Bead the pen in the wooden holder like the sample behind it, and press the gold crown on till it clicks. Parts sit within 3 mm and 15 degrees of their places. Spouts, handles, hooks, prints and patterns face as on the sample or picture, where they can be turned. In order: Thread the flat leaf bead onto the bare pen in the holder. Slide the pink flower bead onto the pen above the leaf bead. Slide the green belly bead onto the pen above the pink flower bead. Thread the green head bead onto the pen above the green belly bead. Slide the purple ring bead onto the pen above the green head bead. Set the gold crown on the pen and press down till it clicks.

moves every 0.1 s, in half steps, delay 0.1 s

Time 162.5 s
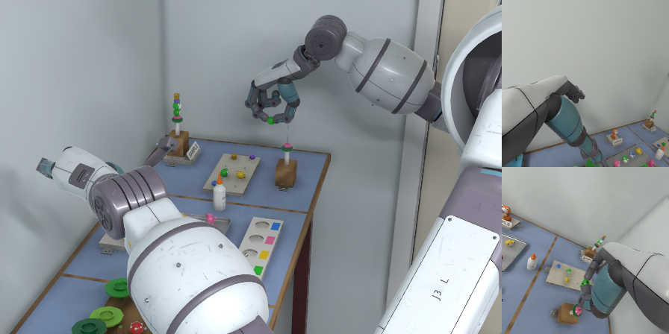C527 R514698707499600500411499545003t524540633i527573636m509555579e637685665 L438657548505563577590530469119t521513652i530370654m506370654e528663411

R547494520
R530498513500498498500
R515500509500498498500
R506500503
hold
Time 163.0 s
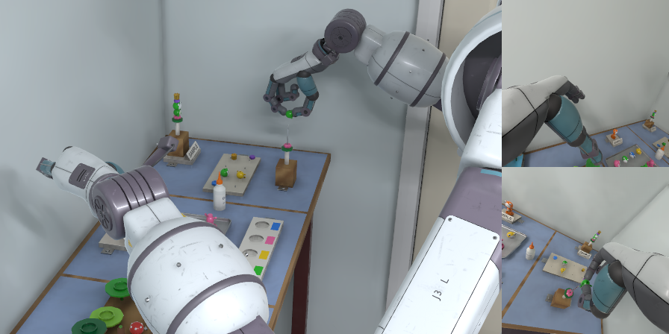C527 R523696712500600500410500543003t524540633i527573636m509555579e647682667 L438657548505563577590530469119t521513652i530370654m506370654e528663411

hold
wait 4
R500502500500500502500
R498506498499500504500
R499508496497500506500
R499506496497502508500
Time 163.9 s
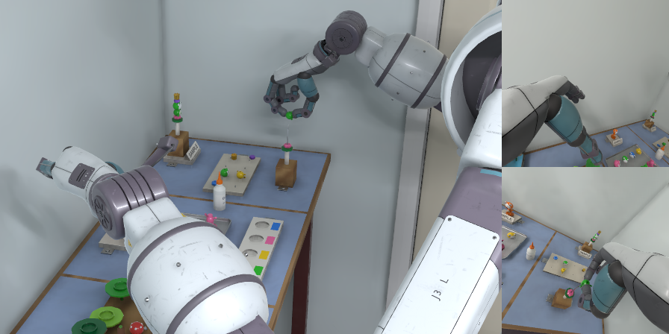C527 R523697711498600499410499543003t524540633i527573636m509555579e647683666 L438657548505563577590530469119t521513652i530370654m506370654e528663411

R499506496499502508500
R499508496499500508500
R499508496499500506500
R500508498
R498506500
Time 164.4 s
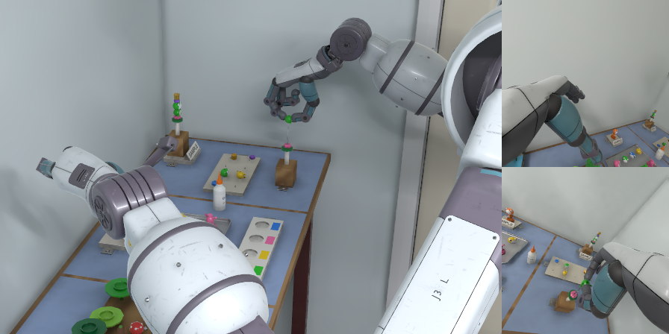C527 R522699710492600497410494544003t524540633i527573636m509555579e649686662 L438657548505563577590530469119t521513652i530370654m506370654e528663411

R498506500
R500504500
R502504500
hold
R500504500
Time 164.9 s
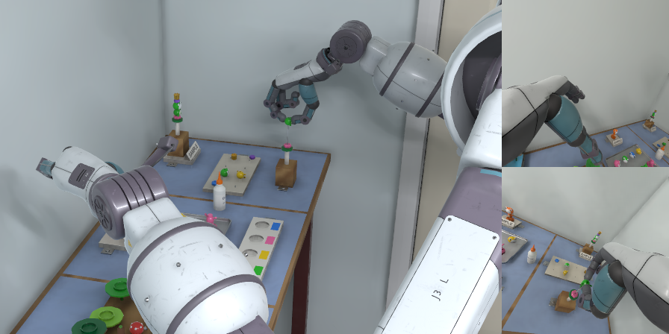C527 R522700710492600498410494544003t524540633i527573636m509555579e650686662 L438657548505563577590530469119t521513652i530370654m506370654e528663411

hold
R500504500
hold
R500504500
R500506500
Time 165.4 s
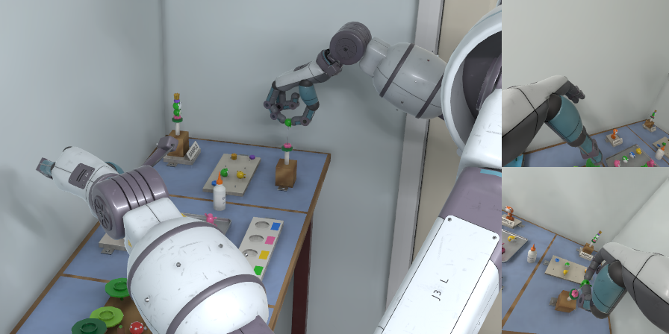C527 R522701710492600498410494544003t524540633i527573636m509555579e650686662 L438657548505563577590530469119t521513652i530370654m506370654e528663411

R500508500
R500510500t502508497i501491495m500501499
R500510500
R500510500
R500510500
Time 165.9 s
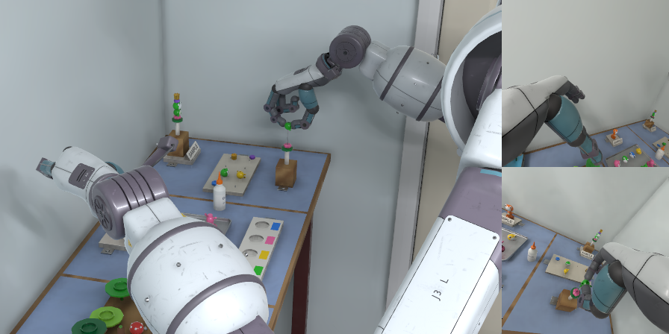C527 R522703710492600498410494544004t525540633i527573635m509556579e650687661 L438657548505563577590530469119t521513652i530370654m506370654e528663411

R500512500e498508489
R500512500
R500510500
R500512500
R500510500
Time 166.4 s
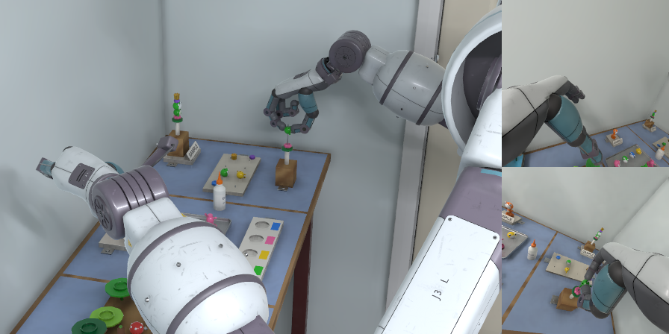C527 R522706710492600498410494544004t525540633i527573635m509556579e650688659 L438657548505563577590530469119t521513652i530370654m506370654e528663411

R500510500
R500510500
R500510500
R500510500
R500510500
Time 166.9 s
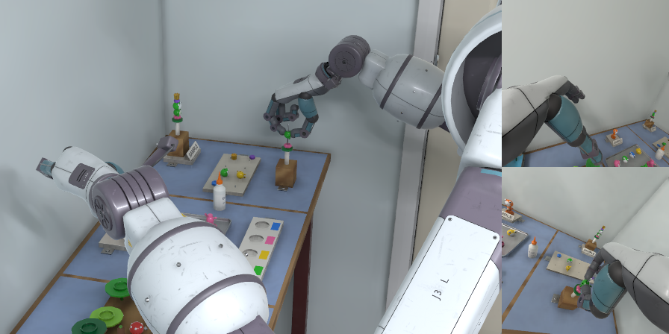C527 R522709710492600498410494544004t525540633i527573635m509556579e650689658 L438657548505563577590530469119t521513652i530370654m506370654e528663411

R500510500
R500510500
R500510500
R500510500
R500510500
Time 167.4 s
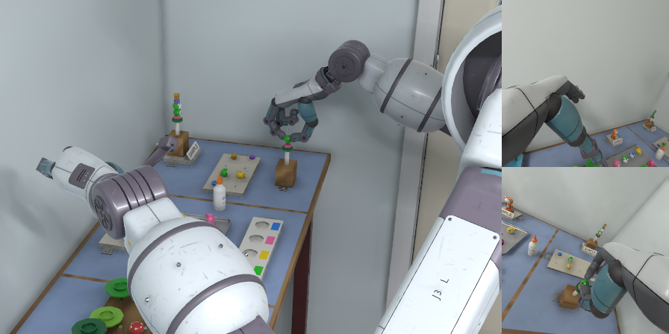C527 R522712710492600498410494544004t525540633i527573635m509556579e650689657 L438657548505563577590530469119t521513652i530370654m506370654e528663411

R500508500
R500506500
R500506500
R500500500
R500496500
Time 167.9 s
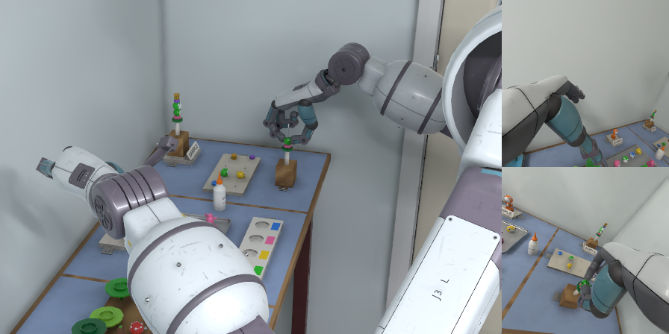C527 R522713710492600498410494544004t525540633i527573635m509556579e651690657 L438657548505563577590530469119t521513652i530370654m506370654e528663411

hold
hold
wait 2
R500498500t501507497
R500496502t500503499i500496498
Rt500499500i500501500
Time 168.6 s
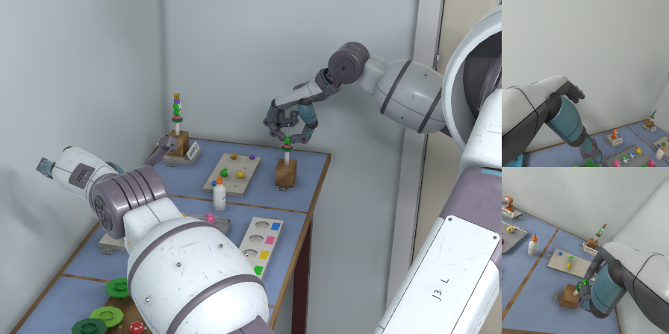C527 R522712710492600498410494544004t525540633i527573635m509556579e651690657 L438657548505563577590530469119t521513652i530370654m506370654e528663411

R500498500
Rt500499500i500501500
Rt500499500i500501500
Rt500498500i500502500
Rt500494500i499507500m500499502
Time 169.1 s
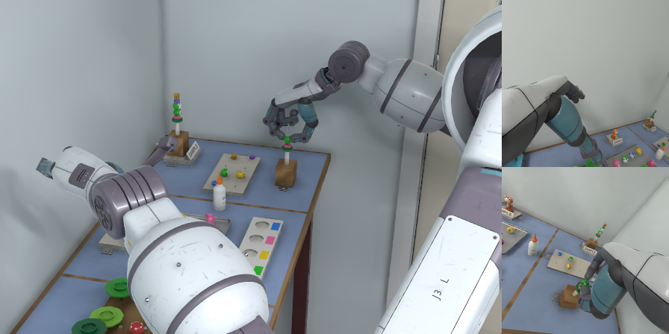C527 R522712710492600498410494544006t525538633i527574636m509556579e650689657 L438657548505563577590530469119t521513652i530370654m506370654e528663411

Rt500492500i499510500m500499507
Rt499495500i499508500
Rm500500507
Rm500500507
Rm500500506
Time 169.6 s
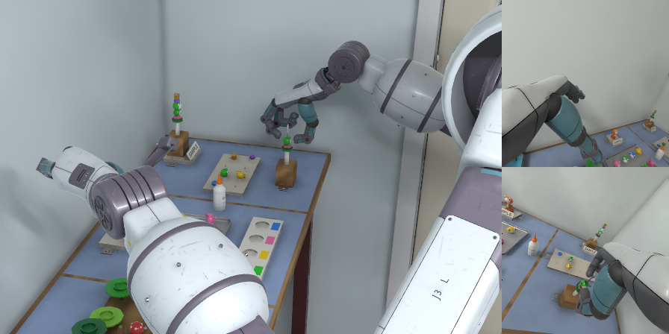C527 R522712710492600498410494544018t524532633i526584636m509555587e650689657 L438657548505563577590530469119t521513652i530370654m506370654e528663411

Rm500500505
hold
hold
hold
R500490500
R500476500
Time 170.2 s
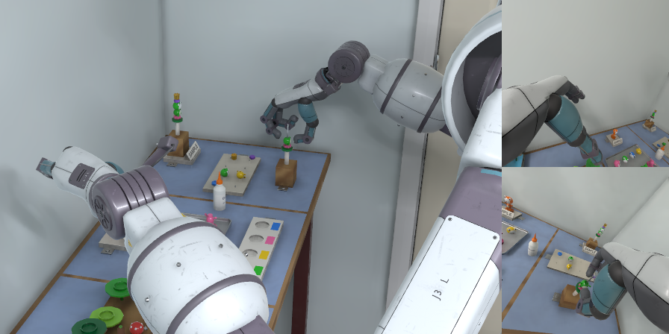C527 R522712710492600498410494544018t524532633i526584636m509555593e650689657 L438657548505563577590530469119t521513652i530370654m506370654e528663411

R498452500
R496432501500498500500
R483430503500492500500
R465446504500482500500
R444472506500472498500
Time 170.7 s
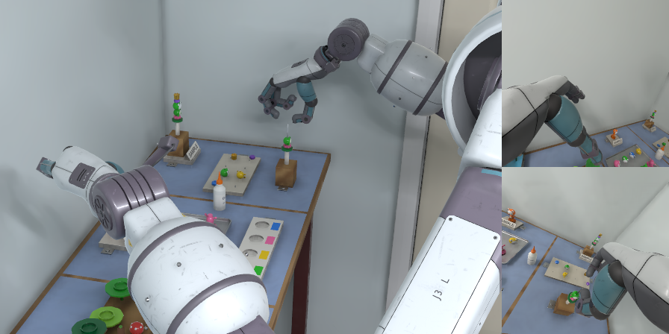C527 R520697710492600498408494540018t524532633i526584636m509555593e648686663 L438657548505563577590530469119t521513652i530370654m506370654e528663411

R430496508503466496500
R426518507503462496500
R428530508502462498500e430486518
R434540507502462498500e429490510
R440548506502462498500
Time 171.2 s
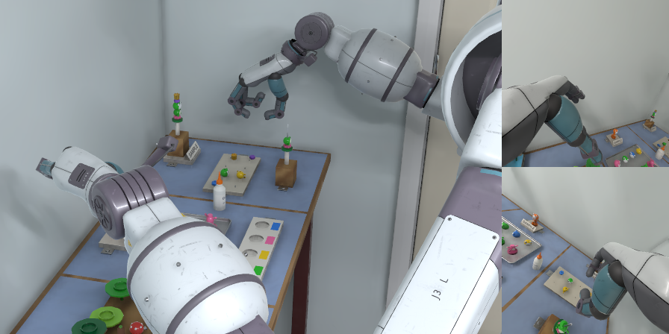C527 R502700712496600498400496508018t524532633i526584636m509555593e631679672 L438657548505564577590530469119t521513652i530370654m506370654e528663411

R444556506502462498500
R446564505502462498500
R450570505504462499500
R454574506504464499500
R465572504502468498500
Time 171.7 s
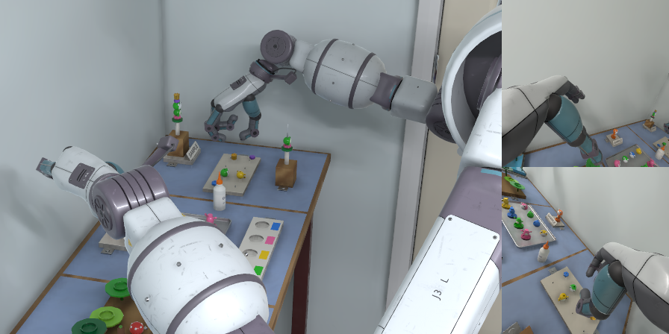C527 R488716714498600499404498472018t524532633i526584636m509555593e612675673 L438657548505564577590530469119t521513652i530370654m506370654e528663411

R475564502502474498500
R486548502502480500500
R492532501502488500500
R496516499502494500500
R498506500
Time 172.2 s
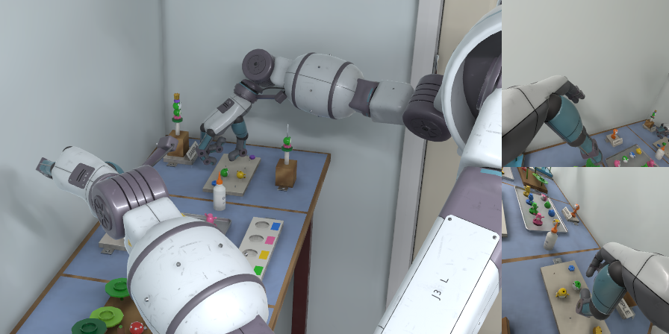C527 R482730714499600500411499455018t524532633i526584636m509555593e599673672 L438657548505563577590530469119t521513652i530370654m506370654e528663411

hold
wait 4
R502502500
hold
hold
hold
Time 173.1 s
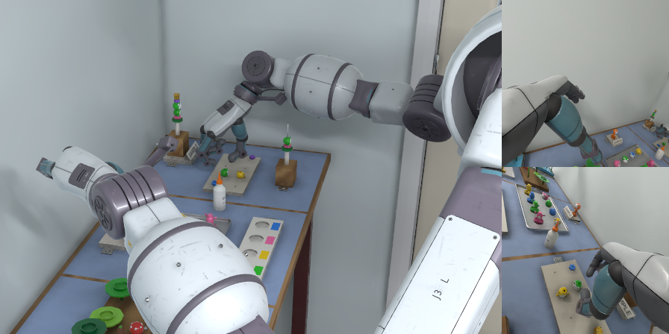C527 R483731714499600500411499454018t524532633i526584636m509555593e599673671 L438657548505563577590530469119t521513652i530370654m506370654e528663411

R503504496
R503508492
R506514489500500498500
R506518487
R506522491
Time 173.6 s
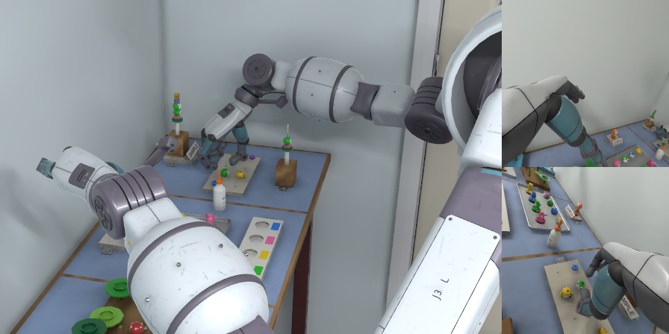C527 R484732712500600500411500454018t524532633i526584636m509555593e600674671 L438657548505563577590530469119t521513652i530370654m506370654e528663411

R503522496
R500516500
R500510500
R500506500
hold
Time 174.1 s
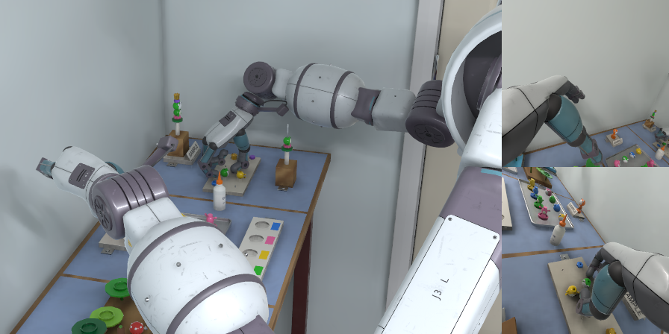C527 R484737712500600500411500454018t524532633i526584636m509555593e600676670 L438657548505563577590530469119t521513652i530370654m506370654e528663411

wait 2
Rt500504500i500496500
Rt500505500i500495500
Ri501495500
Ri501495500
Ri501495500
